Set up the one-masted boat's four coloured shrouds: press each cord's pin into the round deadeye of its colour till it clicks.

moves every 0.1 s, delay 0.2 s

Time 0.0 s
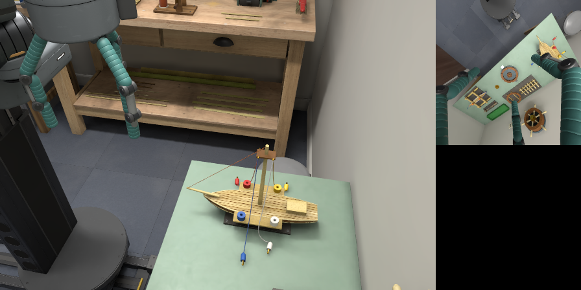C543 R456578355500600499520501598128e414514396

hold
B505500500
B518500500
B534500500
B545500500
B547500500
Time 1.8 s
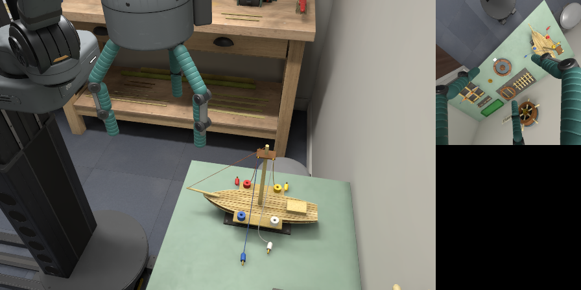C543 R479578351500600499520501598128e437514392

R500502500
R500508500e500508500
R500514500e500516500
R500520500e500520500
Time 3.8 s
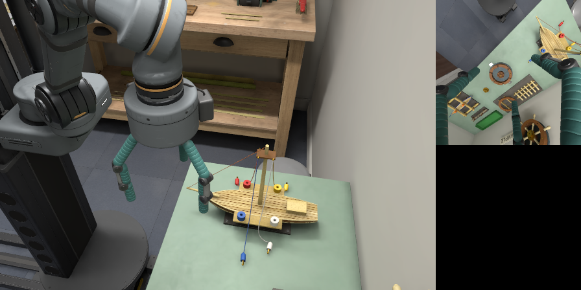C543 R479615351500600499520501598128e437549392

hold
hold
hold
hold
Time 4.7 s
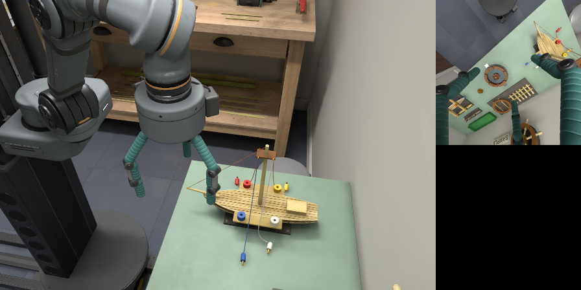C543 R482617359500600500511500599124e437551397

R519502548500487500468
R519505548501487501500
R518510545501487501476
R517519541501488500500
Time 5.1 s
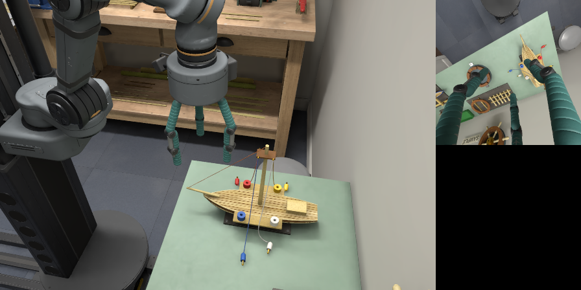C543 R491617381501600499490501599091e439549409

R516527539500489499485
R514532537500490499500
R514535535501490500486
R514537534501490500500
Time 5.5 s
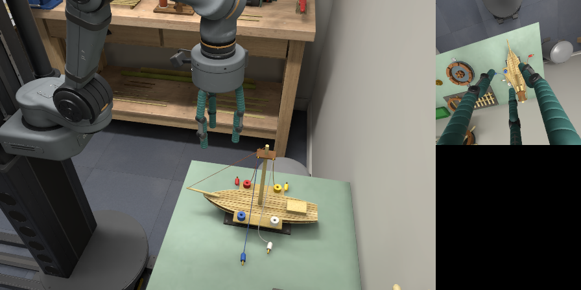C543 R499625400500600499472501596063e443549417

R514538534500491499486
R513537534500491499500
R513537534501490499487
R513538531501490500500
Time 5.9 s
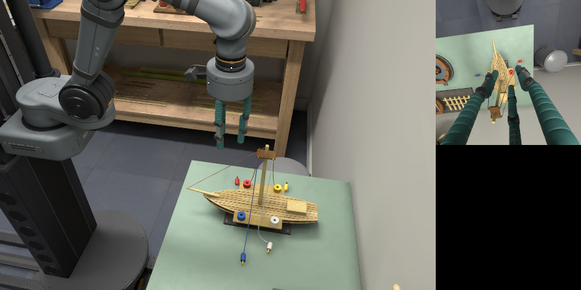C543 R506642416500600499457500590046e450551424

R512539527500489500492
R509541518500488499500
R505543507501487499500
R502545495501485499500
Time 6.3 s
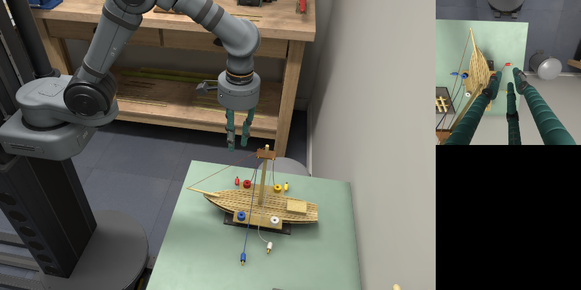C543 R512659429499600500444500583029e461556430

R500544487501485499500
R499527490500491499500
R499508495500497499500
hold
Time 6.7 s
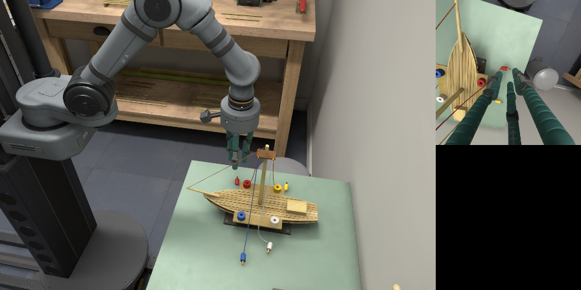C543 R513678430499600500427499568028e471564429

hold
hold
R502511497500500500497
R503522495500500500496
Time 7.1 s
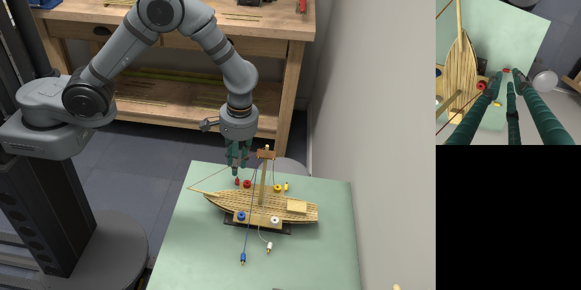C543 R513680428500600500425500566028e471564429

R502524495
R501519496499500499500
R500515497499499499500
R500512498500497499500
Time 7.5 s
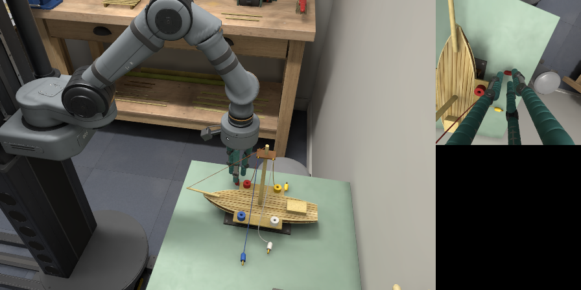C543 R514688427500600500425500566024e476569428

R501510497500494500500
R500507496500491500497
R500503497500493500500
hold
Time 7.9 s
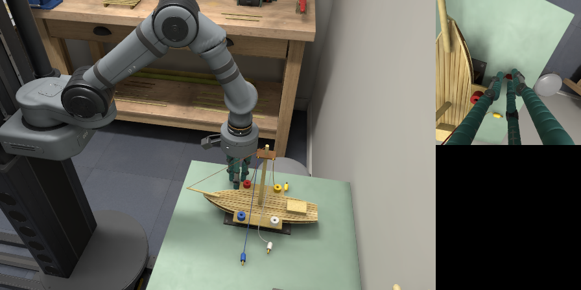C543 R514693426501600500422501562024e478572427

hold
R500500501500500500487
hold
R500500500
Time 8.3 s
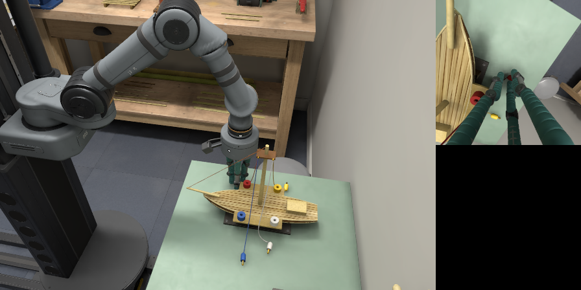C543 R514694425501600500418501557021e479573426

hold
hold
hold
hold
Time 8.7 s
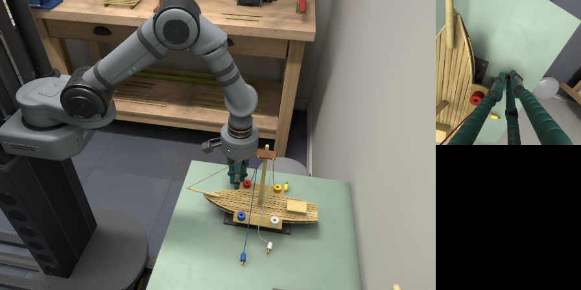C543 R514694425501600500418501557015e479573426

hold
R500488502492498499500
R501477503484496497500
R501476503481496497500
R501480501480496497500
